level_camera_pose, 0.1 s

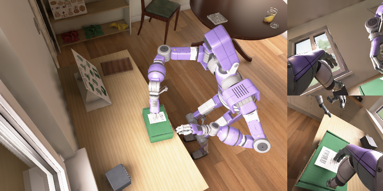R 115 1273 808, -3 98 22, 6 22 -97, 65, tips 15 7 125, 22 86 125, 6 88 126, -10 40 66. L 256 1204 624, -90 43 -12, 40 90 18, 52, tips 15 -13 124, 23 -80 125, 7 -81 125, -10 -40 66. Base. Camera 1377, 2 80 60, 100 -3 0
R529818452497598522506522403065t500500500i500500500m500500500r500500500 L564801406410543488540590518052t500500500i500500500m500500500r500500500 B500500500

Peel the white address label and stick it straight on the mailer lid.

R529820453498597524507524403066i502500500m500501500 L565800402410543487540590518052
